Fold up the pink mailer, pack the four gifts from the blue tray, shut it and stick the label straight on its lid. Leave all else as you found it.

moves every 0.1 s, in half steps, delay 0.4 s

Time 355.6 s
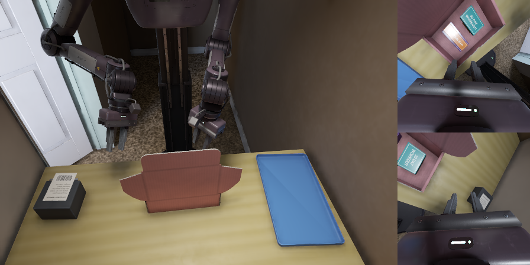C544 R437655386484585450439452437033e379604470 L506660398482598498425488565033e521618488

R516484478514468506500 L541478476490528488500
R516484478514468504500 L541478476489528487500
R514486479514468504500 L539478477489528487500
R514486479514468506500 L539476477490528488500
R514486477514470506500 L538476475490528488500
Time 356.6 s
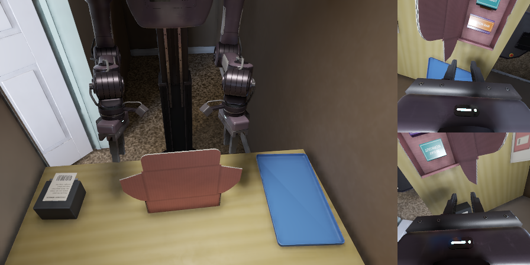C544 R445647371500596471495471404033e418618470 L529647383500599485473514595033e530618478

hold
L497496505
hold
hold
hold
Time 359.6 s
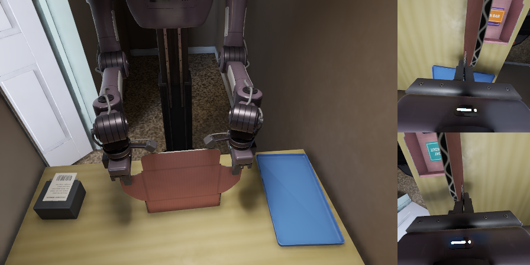C544 R452660359500600500513500401002e430613447 L532660370500600500487500599002e533613459

hold
R499496504 L499498504
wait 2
L499498504
R498498507497508499500 L499498509498492501500
R498498513496516499500 L496498514496484499500
R497498522493524498500 L496498520492476501500
R498498526491532497500 L493500525490468501500
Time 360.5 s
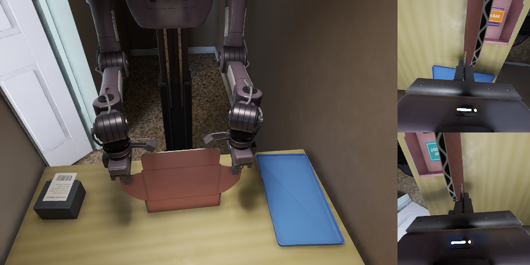C544 R452660360500600500513500401002e430613448 L532660370500600500487500599002e533613460

R498500528488536495500 L492502528490464501500
R500500527490538495500 L492502528488464502500
R502502527490536495500 L491504526489464504500
R502504527489536493500 L491504524489464504500
R504504526489536493500 L491504524489464504500
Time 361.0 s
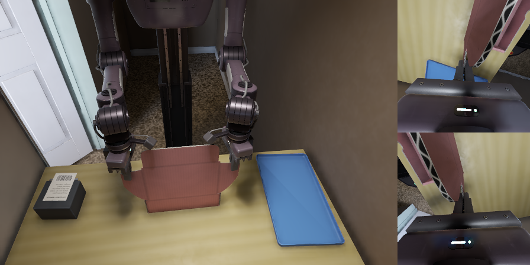C544 R451660364501600494491494401002e428615454 L530660374501600493466506594002e533615467

R504504526489536493500 L488506523489464506500
R506506525491536490500 L488506523489464506500
R507506523491536490500 L488506523487464506500
R507506523490534488500 L486506521487464506500
R507506523490534488500 L485508519488466508500
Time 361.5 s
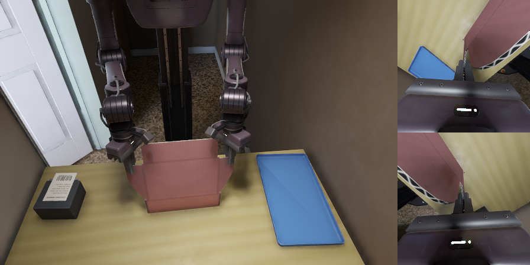C544 R452661371502598483457485411002e423618465 L528662381502598483436515575002e536618479

R509506522493534490500 L487508517490466509500
R510506518494536487500 L485506513492464509500
R511506515496536487500 L485506511493464511500e495500510
R513506515496536487500 L485506511491464511500e491502511
R511506515496536487500e518502517 L482506510491466511500
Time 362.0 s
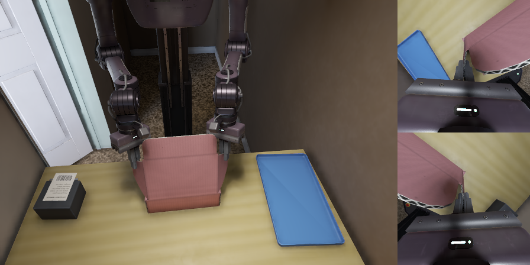C544 R454663376503596473431483430002e419619475 L525663386504596473415517550002e541618489

R513504515496534487500 L483504507494466513500
R514502512498534486500 L483504507494464513500
R516504510498534486500 L483504505494464513500
R513504508494530487500 L485504505491470511500
R510506512492524488500 L488508508488476508500
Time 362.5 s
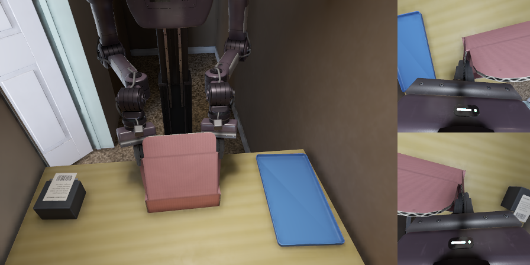C544 R457665381504594467408490461002e419619479 L521665389504594467402510514002e541618493

R507514517482518489500 L488514514481482506500
R504522524474514490500 L490522520472488503500
R500528527468506491500 L493528525466494498500
R498532526464502493500 L496532527465498495500
R496534520464500493500 L497534522465500495500
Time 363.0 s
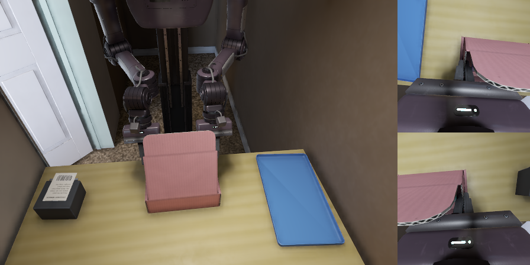C544 R461667383505591459401500489002e425618485 L517667390505591459401499485002e539618496

R497536516463500495500 L497536516463500495500
R498536513465500495500 L497536511465500495500
R498534513469500495500 L498532513469500495500
R499526511475498495500 L497526511476500497500
R499520509482498497500 L498520507482500497500
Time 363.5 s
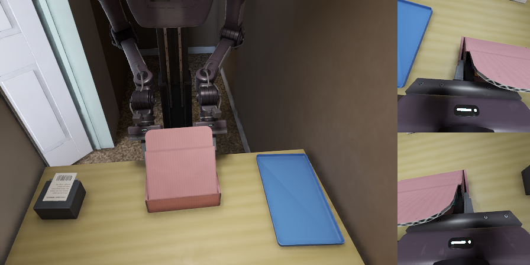C544 R460676389508573432400504493002e427612506 L516676396509573432402495482002e538615513

R501510504491500497500 L499510503491500499500
hold
R501500502
L499498503500500500500
hold
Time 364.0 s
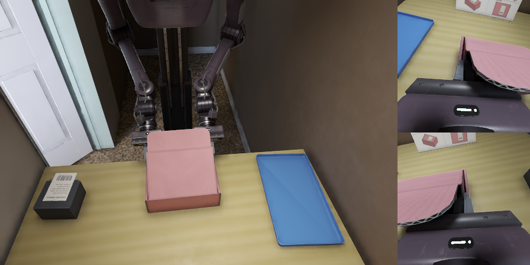C544 R460683391510554416401505491002e423611510 L515683399511554416401494484002e539613517

hold
hold
hold
R501500502500500500522
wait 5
R498496507
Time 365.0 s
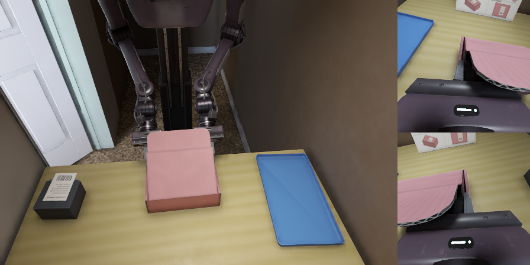C544 R460683391511553416401506491002e423611510 L515683399511553416401494484002e539613517

R496490514
R491482526500498500500
R487474538501496502500
R467474536508492504500
R437476520516484510500
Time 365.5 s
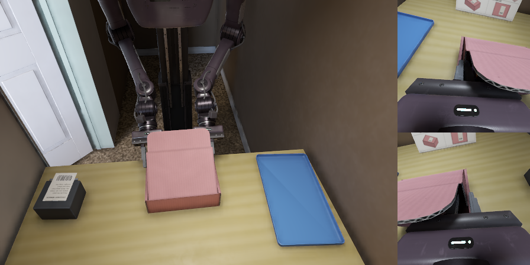C544 R460683392511553416401506491024e423611510 L515683399511553416401494484002e539613517

R427476507523478512476 L498500501
R440472502528480508500
R465460503531486505500
R494448506535492504500
R514442510536496501500
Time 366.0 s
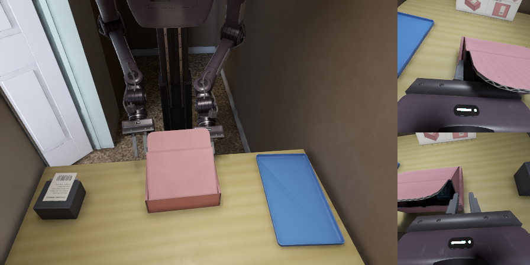C544 R450677400515561422402502482024e413605517 L515683399511553416401494484002e538613517

R521440512538498500500
R520438508525500505500
R517436501501500510500
R532446502490500509500
R553468508494500506500
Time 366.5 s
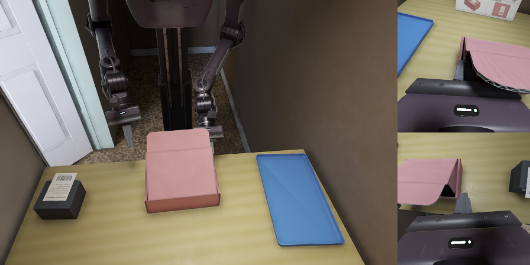C544 R445665401521580444404506474000e402605515 L515683398511553416401495484002e538613517

R567486512497500505500
R576496515501500504500e467516357
R586502521507500502500e509518357
R596502524509500503500
R596500524509500503500
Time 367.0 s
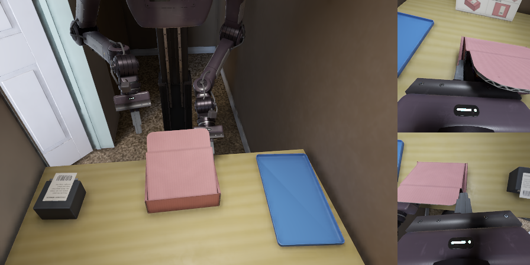C544 R456650402515585449404501474000e390607500 L515683399511553416401495484002e539613517

R598500523509498501500
R602500524511498501500
R580510521509500503500
R544524513507500502500
R515524508
